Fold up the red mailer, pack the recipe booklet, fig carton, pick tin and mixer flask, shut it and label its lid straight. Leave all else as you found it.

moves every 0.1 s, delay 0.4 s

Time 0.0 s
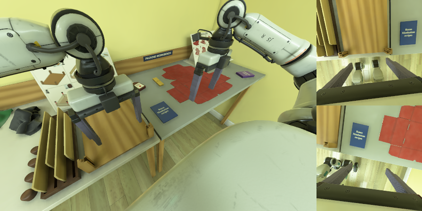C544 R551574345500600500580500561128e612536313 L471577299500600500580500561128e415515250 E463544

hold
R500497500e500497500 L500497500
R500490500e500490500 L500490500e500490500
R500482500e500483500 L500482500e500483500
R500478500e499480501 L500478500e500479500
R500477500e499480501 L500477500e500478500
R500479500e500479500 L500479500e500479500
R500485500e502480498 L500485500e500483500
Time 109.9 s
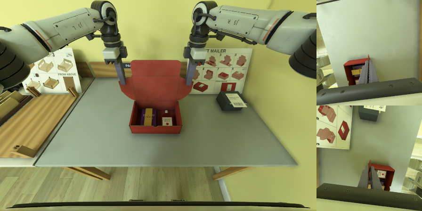C548 R540582361500600498501498400002e580518299 L459582361500600497501503600002e421525299 E500548

R500500497500508500500 L500500497500492500500
R500500494500515500500 L500500494500485500500
R499500493500518500500 L501500493500482500500e493495497
R499500493500518500500 L501500494500482500500e494494497
R498500494500518500500e504493497 L502500494500482500500e495499498
R498500494500519500500 L502500493500481500500
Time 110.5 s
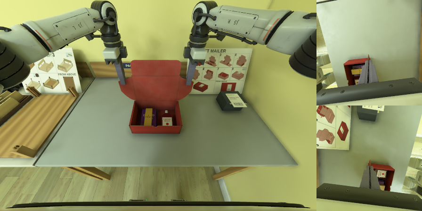C548 R540582360500600498492498400002e581518299 L459582360500600497493503600002e419525298 E500548

R497500494500519499500 L503500493500481500500
R497500494500519499500 L503500494500481500500
R496500494500518500500 L504500494500482500500
R496500494500518500500 L504500494500482500500
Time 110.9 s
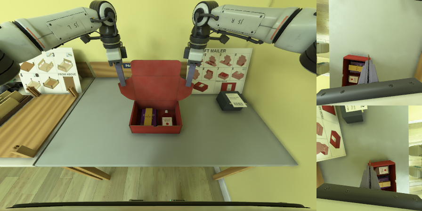C548 R539582357500600498465498406002e583515298 L459582357500600498466502594002e416523297 E500548

R495500494499519500500 L505500495500481500500
R495500495499519499500 L505500495499481500500
R495500495500518499500 L505500496500481500500
R494500495500518499500 L506500496500481500500
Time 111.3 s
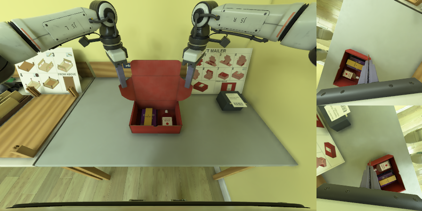C548 R538582354500600498441499419002e585514297 L461582354500600498441502581002e415523297 E500548

R494500496499518500500 L506500496500481500500
R494500496499518500500 L506500497500482500500
R493500497500519499500 L506500497500482500500
R493500497500519499500 L507500497500481500500
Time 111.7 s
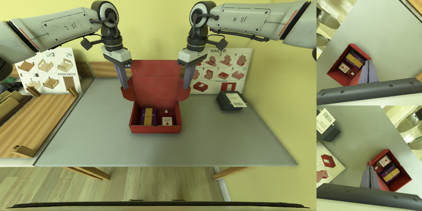C548 R536582352500600498421499439002e584513297 L463582352500600498421502561002e415522296 E500548

R493500497500518500500 L507500498500481500500
R493500498500518500500 L507500499500482500500
R493500499500518499500 L507500499500482500500
R493500499500518499500 L507500499500481500500
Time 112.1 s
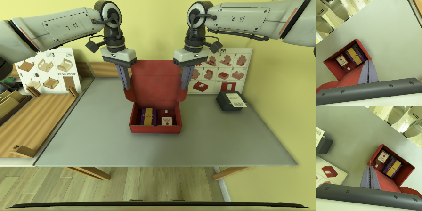C548 R533582350500600498407499464002e583512297 L466582350500600498407501536002e415522297 E500548

R493500500500518500500 L507500500500481500500
R493500499501517500500 L506501499501483500500
R496503493507511500500 L504503494507489500500
R499506487514504500500e523483487 L501507487514496500500
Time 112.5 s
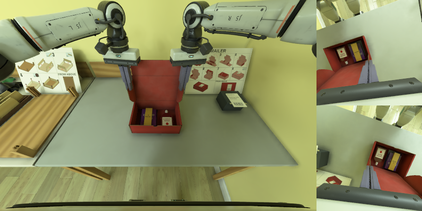C548 R530582350500600498400500491002e581511297 L469582350500600498400501509002e417521297 E500548

R500508483516500500500 L499509483517500500500
R501509484516500499500 L499510483517500500500
R501510485516501500500 L499511485517500500500e478497487
R501511485516501500500 L500512486516500500500
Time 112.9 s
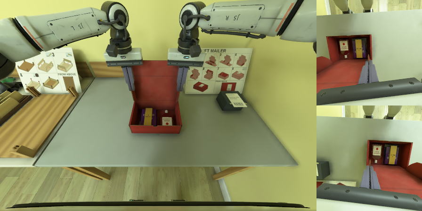C548 R527583347500600505401500511002e585507294 L471583347500600505401501489002e412520295 E500548

R501512486516501499500 L499513486516499500500
R501514486516501500500 L499514486516499500500
R501515487515500500500 L499515487515500500500
R501515488515501500500 L499515488515499500500
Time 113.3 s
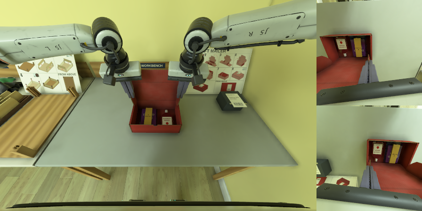C548 R527587340500595532401497510002e593501288 L471587340500595532401504490002e401520289 E500548

R501516490516501500500e485506510 L499516490516499500500
R501517491516501500500 L499517491516499500500
R500517492515501500500 L499517492516499500500
R500516493514501501500e482530519 L500515494514499500500e511521509
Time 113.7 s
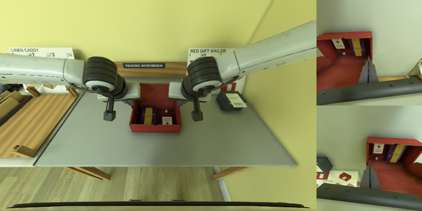C548 R527593334500584555400495508002e591500288 L471593335500584555401506492002e398524287 E500548

R500510496508501501500e491523512 L500509497508500499500e507512505
L500503499
R500500500500500500500 L500500500
hold
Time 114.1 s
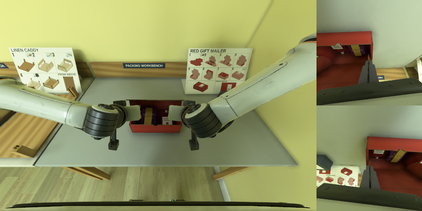C548 R527600330500567574400493507002e582509296 L471600330500566575401508493002e401533291 E500548

hold
L498500500500502503522
L497500499499504506500
L497499494492503504500
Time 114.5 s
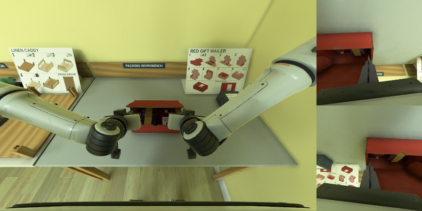C548 R527602330500563578401492507002e582511297 L471602330501563578401509494002e401534291 E500548

L498498487485502502500
L499497483482501501500
L500497484482501501500e493481493
L499497484482501501500e494482493
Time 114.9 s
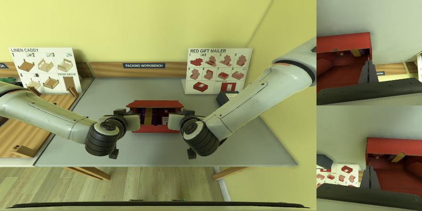C548 R527602330500563577401492506002e582511297 L470602329500566575400503498006e400532290 E500548

L496496485483501501500
L479491494488500500500
L464485506493500500500
L469478520496500500500
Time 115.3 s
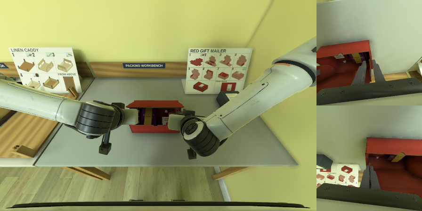C548 R527602330500563578401492506002e582511297 L470600322500584555400501499024e397524287 E500548

L483471533498500500500
L494469539e504486500
L500471540e511485507
L509480541
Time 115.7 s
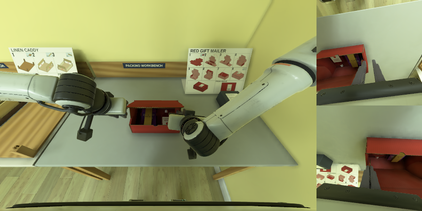C548 R528602330500563578401492507002e582511297 L459594324501590543400501500024e387522277 E500548

L519492541501500500500
L528509535
L533522529
L535529526
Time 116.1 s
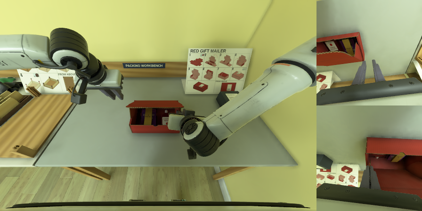C548 R527602330500563578401492507002e582511297 L458582342500591542400501500024e391516280 E500548

L536530524500500500540
L536531522500500500540
R501501501500500500522 L536533519501500500540e540515518
R502501501500498498500 L535536516501500500540
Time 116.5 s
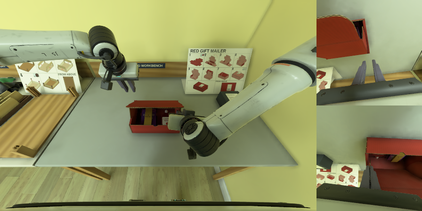C548 R527602330500563578401492507002e582511297 L472589356500591542400501500024e406520292 E500548

R503501499499496495500 L532537514501500500530
R502500494492496496500 L520535508
R501498488486498498500 L508530502
R501497484483499499500e515479486 L502518499
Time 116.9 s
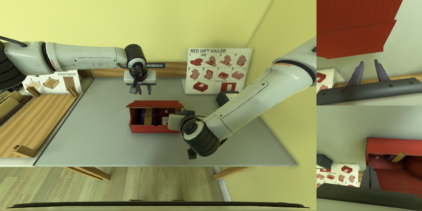C548 R528602330500563578400494505014e582511297 L488603365500591542400500499062e424527300 E500548

R501497483482499499500e513480485 L501507499
R501496484482499499500e513484486
R504495485483499499500e515488486
R521489493488499500500e531490478
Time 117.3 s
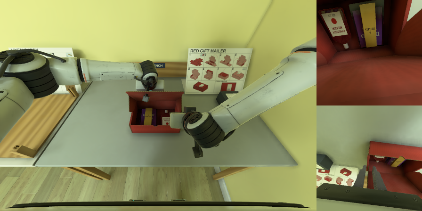C548 R529602325500576565400499502024e587504292 L493615367500591542400500499070e430534302 E500548

R536482500493500500476e548497470
R530468500496500500500
R514455497498500500500
R502448495
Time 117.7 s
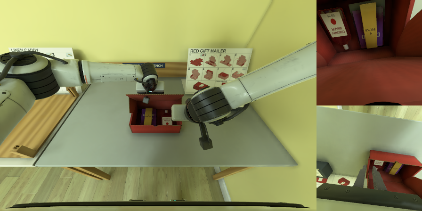C548 R533598320500589546400500500024e596498285 L493615367500591542400500499070e431534302 E500548

R496448494501500499500
R488452495e492478486
R478458496502500500500e482476492
R464473497504500500500
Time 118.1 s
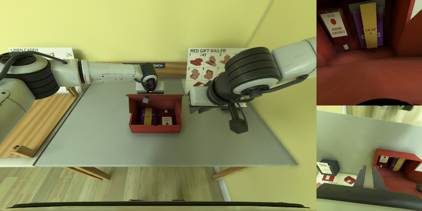C548 R541580319500590543400499500006e609494271 L493615367500591542400500499070e430534302 E500548

R452489498506501500500
R446497500506500500500
R446498500506500500500e443484512
R447498499506500500500e443486507
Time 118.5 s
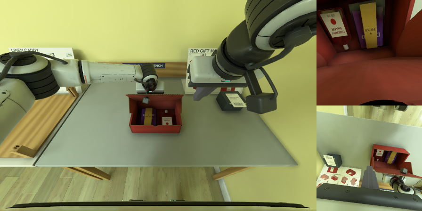C548 R531562317500589546400500500000e602484268 L493615367500591542400500499070e430534302 E500548

R450498499506499501500e448491504
R469499500504499501500e470497502
R491500500
hold
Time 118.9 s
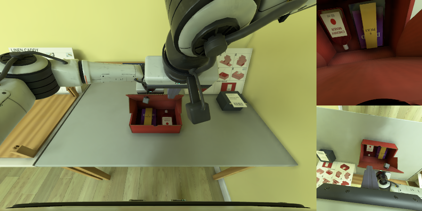C548 R507561316501584554400501501000e576477274 L493615367500591542400500499070e430534302 E500548

hold
R500503509 L501500498
R501506516 L501500495
R501508515
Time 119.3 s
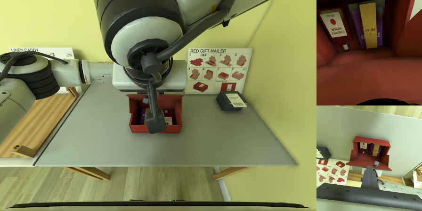C548 R499561316500582557400500500000e568476274 L493615367500591542400500499070e430534302 E500548

R500507510
R500507505
R500507501
R500509495
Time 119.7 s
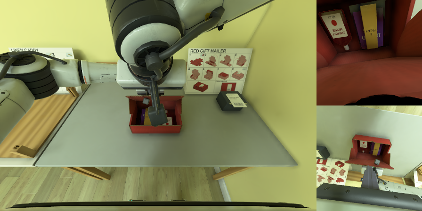C548 R499563321500582557400500500000e568478276 L493615365500591542400501499070e430534302 E500548

R500512489
R500515487
R500517488
R500520488
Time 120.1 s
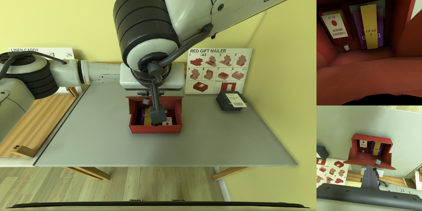C548 R499566322500582557400500500000e567479278 L493615365500591542400501499070e430534302 E500548

R500523488
R500527491e484504504
R500531494
R501533499
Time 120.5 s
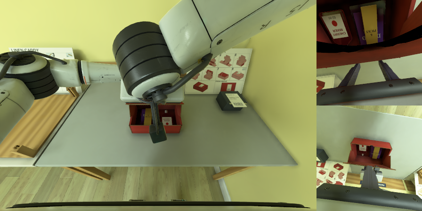C548 R499573316500582557400500500000e564479278 L493615365500591542400500499070e430534302 E500548

R501534506
R501534514501501500500
R501532518 L501502494497501500500
R501527521e489516511 L501493492494501500500
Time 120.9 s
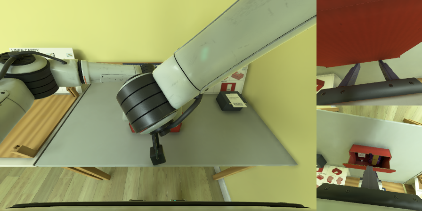C548 R499585311500583556400500500000e558482281 L493615367500590544400500499070e430534302 E500548

R501522522 L501483488492501500500
R501513515 L502476480490501500500
L501477472489500500500
L500478471489500500500
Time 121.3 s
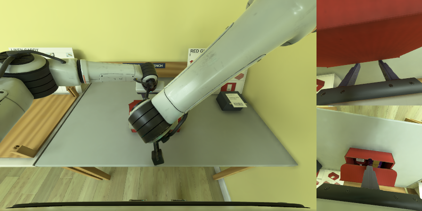C548 R499598317500582557400500500000e552489286 L493614365500592540400500499070e430533302 E500548

L499482473490500500500
L500490484
L500498494
L500501499
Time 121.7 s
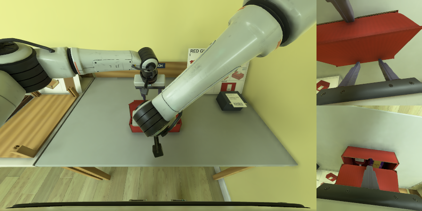C548 R499601321500582557400500500000e551492288 L493603355500597526400500500070e428528301 E500548

hold
R500502502 L500503501
R500508504 L499505502
R500514505 L499507503
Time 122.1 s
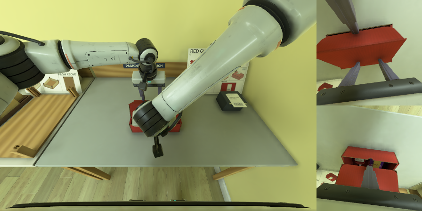C548 R499601320500582557400500500000e551492288 L493600350501598521400501500070e427526301 E500548

R500515503 L499508501
R500515500 L500509498
R500514498e497514508 L500509496
R500513498e503518511 L500509496
R500508499e503513507 L499509497
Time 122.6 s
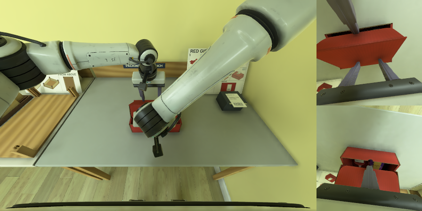C548 R499605321500582557400500501000e550495290 L493602351501598521400501500070e427527301 E500548

R500502499 L499508497499500500500
R502493495 L499509498
R507486492499500500500 L500512497499499500500
R519485493494500500500 L500513498
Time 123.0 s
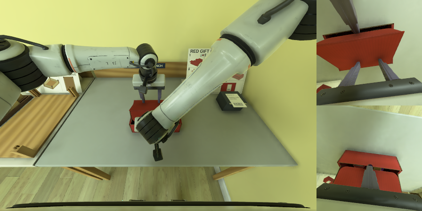C548 R500611320500582557400500501000e550501294 L493604350500598522400500500070e427528301 E500548

R531486495488500500500 L500514498
R536485496485500500500 L500515499
R536484496484499499500e553488487 L499513500
R535485497484499499500e550493486 L499509501
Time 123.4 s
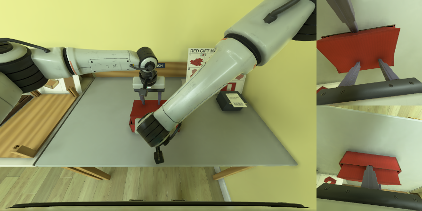C548 R502607318500583556400500500000e556497293 L493607349500598521400500499070e427529301 E500548

R532486497486500500500e545499487
R520492498491500500500
hold
hold
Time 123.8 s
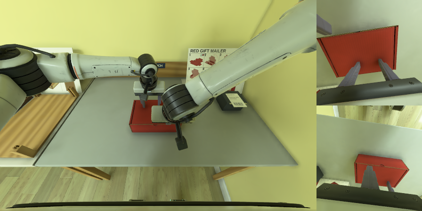C548 R518600316500593536400500500000e580493288 L493611349500598521400500499070e427531301 E500548

hold
R500500501
hold
R501499503501496498500 L500494501
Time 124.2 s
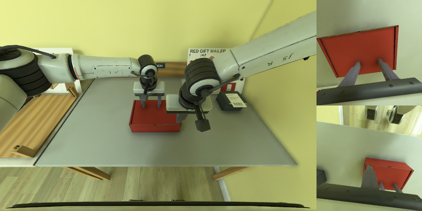C548 R525597315500597525400500500000e587493286 L493612349500598521400500499070e427532301 E500548

R503499507502490495500 L500476501
R504498509504486493500 L498468501502504499500
R505497509504485492500 L493479499503511498500
R504497510504485492500 L490490499503517496500
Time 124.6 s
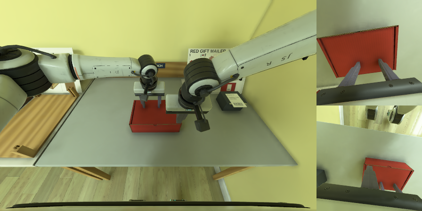C548 R525597316500597526400501497000e587493285 L493611348500598520400500499070e427531301 E500548

R504497511504485492500 L490493499503518496500
R504497510504485492500 L490493499504518496500e473498490
R504497509504485492500 L490493498504518496500
R504498510504485492500 L490494498503518496500
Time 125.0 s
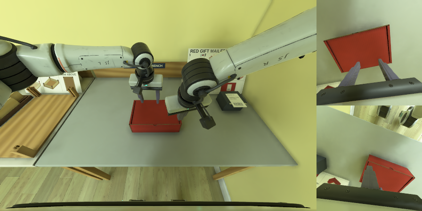C548 R527596320505595532404513476000e585492286 L490601348506597523401503514070e419527299 E500548

R504498510503485492500e496495498 L490494498503518497500
R504497510503485493500 L490493498504518497500
R504497510504485493500 L491493497504518496500
R503497510504485492500 L490494496503518496500
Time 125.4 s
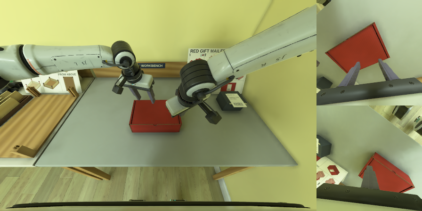C548 R528595324508592539415527455000e584491285 L486598347519595525409507541070e408527294 E500548

R503497510504485492500e505506502 L490494497503518496500
R503497510504486492500e509508503 L490493497504519496500
R504498510504486492500e505503501 L490493497504519497500
R503497509504485492500e505502500 L490493497503518497500
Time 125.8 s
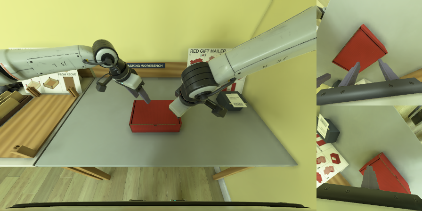C548 R530594329509588546431539439000e583490284 L482595346531592524425509565070e398530288 E500548

R503497509504485493500e510507501 L490493496503518497500
R503498510503485493500e514511502 L490493496504518496500
R503497510503485492500e514512502 L490493496504518496500
R503497510504485492500e512509501 L489493496503518497500
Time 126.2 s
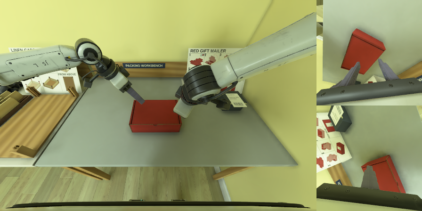C548 R531592333508584554452550428000e586492285 L477592345542589519446508584070e391532284 E500548

R503497510504485492500e511508500 L489493496503519497500
R503498510504485492500e513509499 L489494496504519496500
R503498510504485493500e513508498 L489494496504518496500
R502497507503489494500e509503498 L491495496503514497500
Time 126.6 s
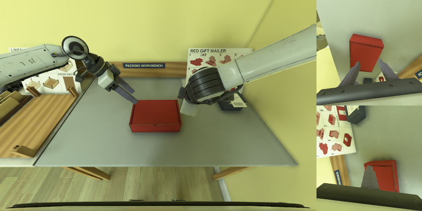C548 R533591337505580559476559423000e592497286 L473588343551585510472505596070e388535280 E500548

L496497498
hold
hold
hold
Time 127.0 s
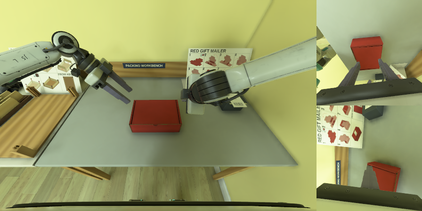C548 R534590341500577564499564423000e597500285 L468586341558582501498501600070e386537279 E500548

B500500496
B500500483
B500500467
R502501500 L502500500 B500500452
B500500441
